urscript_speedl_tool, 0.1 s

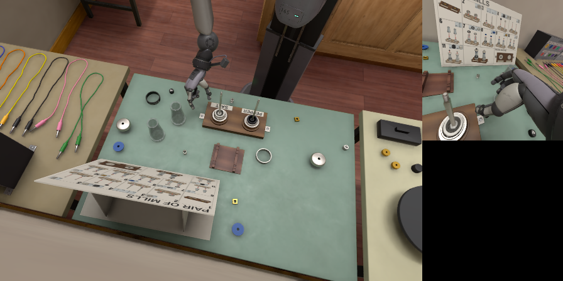R -25 760 491, 28 87 -41, -82 0 -57, 37, tips 13 5 104, 13 74 105, 5 36 63, -8 34 55. Base. Camera 897, 1 91 41, 100 -2 0

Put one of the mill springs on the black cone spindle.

speedl(in_tool([0.014, 0.044, 0.011, -0.08, -0.01, 0.07]), a=5)
rq_move(137)
set_thumb([0.000, 0.000, 0.000])
set_index([0.000, 0.000, 0.000])
set_middle([0.000, 0.000, 0.000])
set_ring([0.000, 0.000, 0.000])
set_base([0.000, 0.000, 0.00])
